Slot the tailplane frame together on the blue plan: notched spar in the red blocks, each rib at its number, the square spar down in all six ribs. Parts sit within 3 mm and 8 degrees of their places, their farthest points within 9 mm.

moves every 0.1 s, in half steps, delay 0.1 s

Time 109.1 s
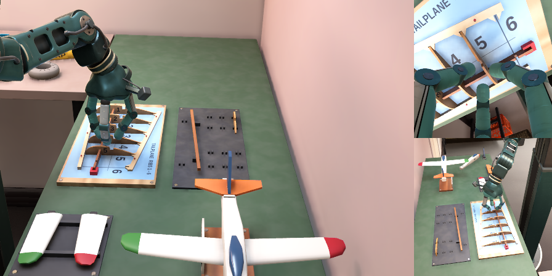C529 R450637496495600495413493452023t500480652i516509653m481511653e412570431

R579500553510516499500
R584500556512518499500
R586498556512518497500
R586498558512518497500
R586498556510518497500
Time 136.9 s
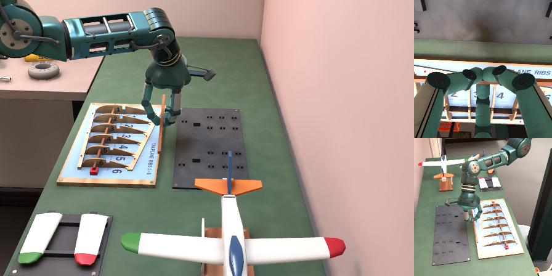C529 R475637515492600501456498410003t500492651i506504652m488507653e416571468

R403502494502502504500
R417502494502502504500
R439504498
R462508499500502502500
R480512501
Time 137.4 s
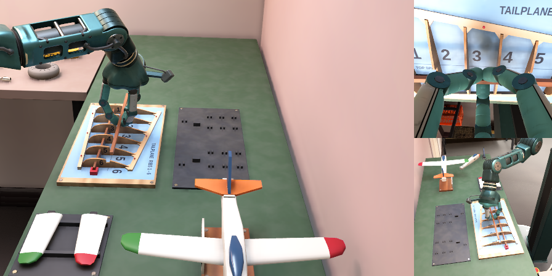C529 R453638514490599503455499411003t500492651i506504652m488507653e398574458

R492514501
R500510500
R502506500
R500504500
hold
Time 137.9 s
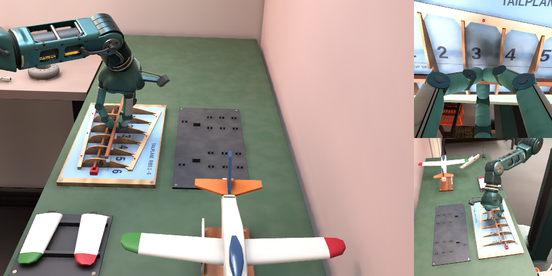C529 R451640514489599503454498411003t500492651i506504652m488507653e397574457

hold
hold
R502502500500500502500
R502502500500500504500
R502502502501500506500
R500502502
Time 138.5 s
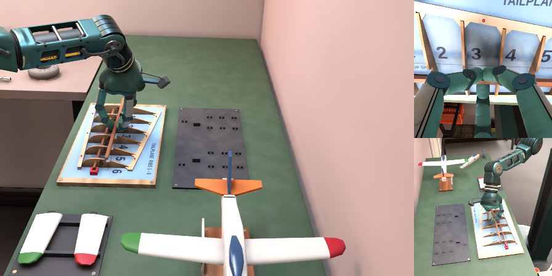C529 R451641514487599503454497411003t500492651i506504652m488507653e397574458

R500504502498500502500
R500506500
R500506500
R500506500
R500506500
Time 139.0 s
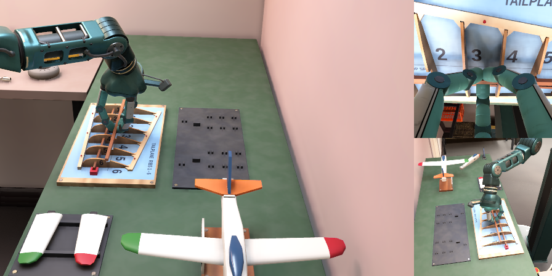C529 R451642514486599503454496411003t500492651i506504652m488507653e399574459

R500506500
R500504500
R500504500
R500504500
R500504500
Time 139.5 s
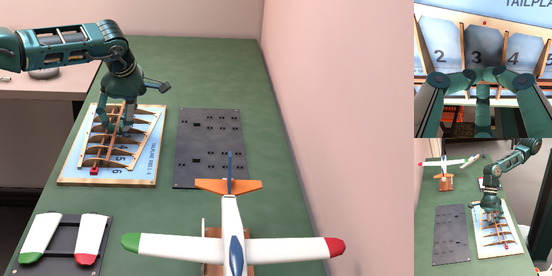C529 R451644514486599503454496411003t500492651i506504652m488507653e399574459

hold
R500502500
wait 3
Ri485491489
Rt500505497i490494493m515491491
Rt500497500i501501498m505497496
Rt500491502i508505501m498501499
Rt500490502i509505501m497502499
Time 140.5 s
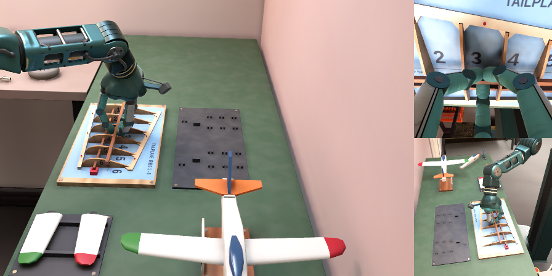C529 R451644514486599503454496411004t500491651i507504651m487507653e399574459

Rt500490502i509505502
Rt500496501m498501500
Ri503502501
Ri503502501
hold
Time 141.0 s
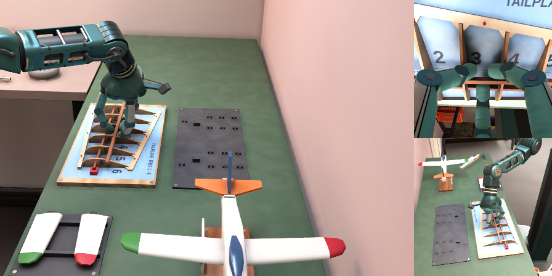C529 R451644514486599503454496411019t500482652i514508652m484509652e399574459

hold
R500494500
R500486500i503502502
R500478500t500499500i502501501
R500478498t500503500i498499500m502499500
R496484499t500506499i494497499m504498500
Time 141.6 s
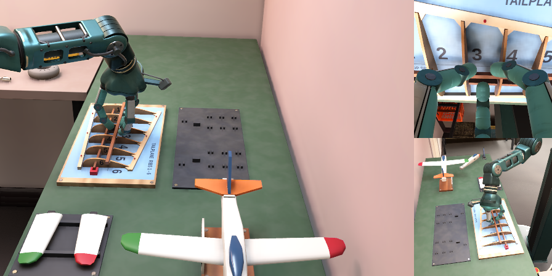C529 R451641514486599503454496411021t500481653i517510653m484509652e398574459

R494494501498500500500
R492498501t500505500i495497500m504498500
R492498501496500500500t500499500i499500500m501500500
R490500499t500504498i495497497m505497497
R494500501498500500500t500501500i498499500m502499500
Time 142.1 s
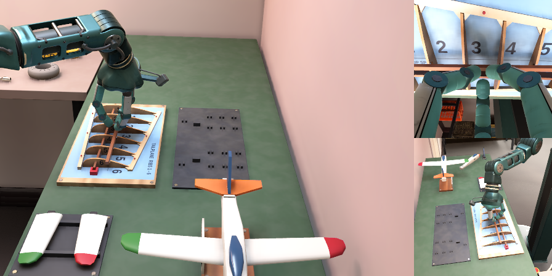C529 R449639514486599501454494411010t500487652i511507653m488507652e398574458

Rt500503499i496498498m504498498
R500498500t500506497i491495495m508495495
Rt500512494i484491490m515491491
Rt500511494m514492491
R500502500t500504498i494497497m506497497
R500506500t500498501i501500501m499501501
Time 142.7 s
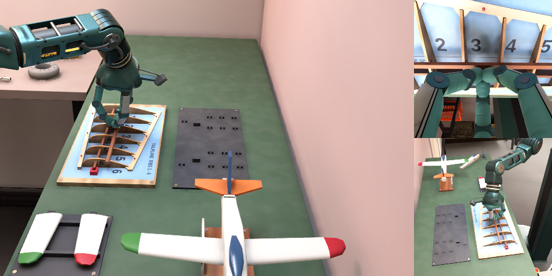C529 R449639514486599500454494411000t500493650i506503650m494504650e397574458

R500510500t500496502i503502502m496502502
R500512500t500499500i500500499m499500500
R498512500t500502499i497498498m503498498
R496516499t500506497i491495495m509495495
R496518497t500510495i486492491m514492491
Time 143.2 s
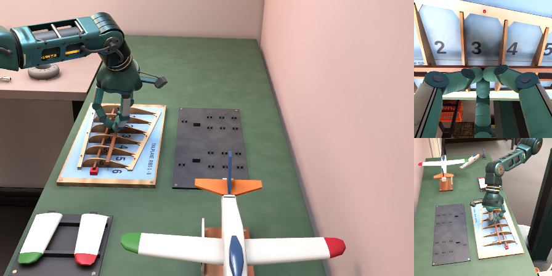C529 R449641514486599501454494411001t500491650i507504650m492505650e398574458

R496516497t500510495i486492491
R493516495
R493518495m513493492
hold
R493518495
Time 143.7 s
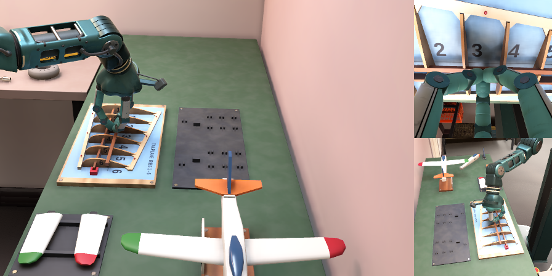C529 R449642514487599501454495411000t500493649i506503650m494504650e398574458

hold
hold
R493512495
R493502493
R493486495
R496468497498500500500
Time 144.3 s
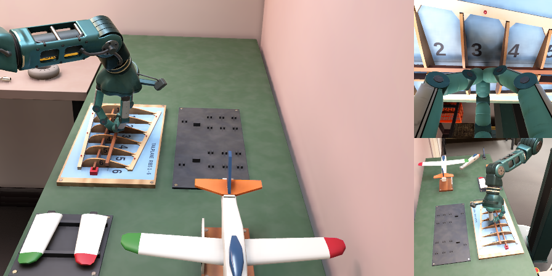C529 R449642514486599501454494411000t500493650i506503650m494504650e397574458

R495450495500500496500t500502498i494497496m505497496
R489444489501500492500t500489501i508505500m492505500
R482440482500502488500t500480502i517510502m483510502
R477436477502504482500i518510503m483510503
R472438471501504478500t500488502
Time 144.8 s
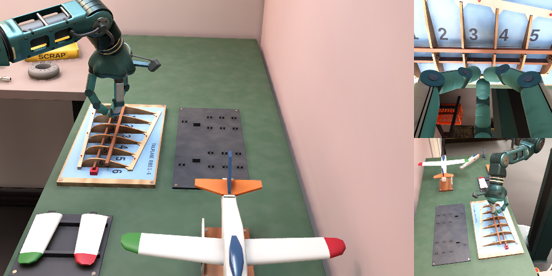C529 R446630512492600501453497412013t500484651i511507650m488507650e392573453

R470442469501502478500
R472448471501502478500
R474456473501504480500
R479468480502502484500
R488480487501502490500
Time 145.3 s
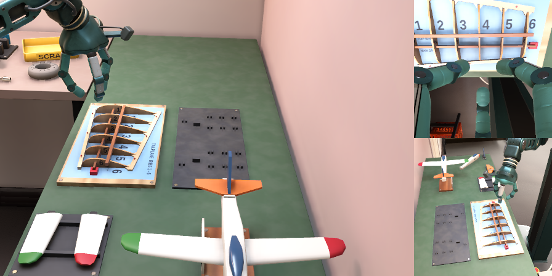C529 R440615504512599502451508413040t500472653i524514652m476514652e381570439

R495490495
hold
R500502500500500500500
hold
R500500500
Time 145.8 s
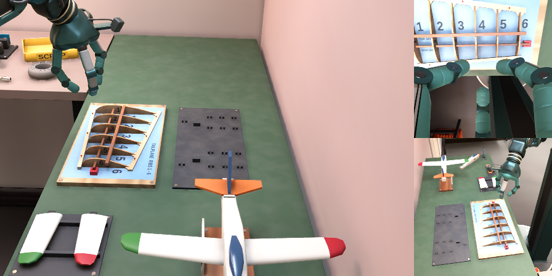C529 R438612502517599503451511414040t500472653i524514652m476514652e379568435

hold
hold
hold
hold
hold
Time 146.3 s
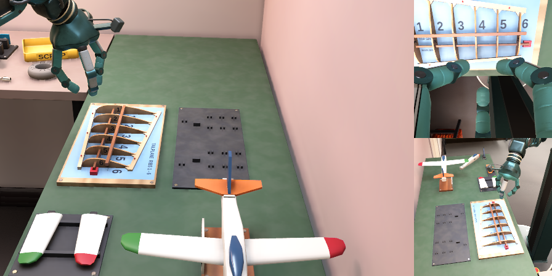C529 R438612502517599503451511414040t500472653i524514652m476514652e379568435

hold
hold
hold
hold
hold
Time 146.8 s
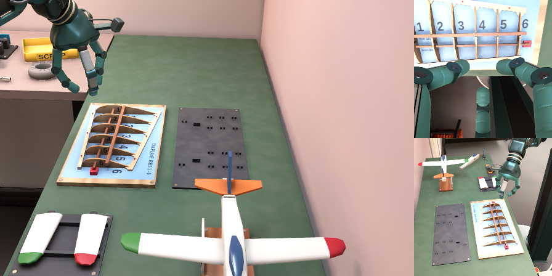C529 R438612502517599503451511414040t500472653i524514652m476514652e379568435

done
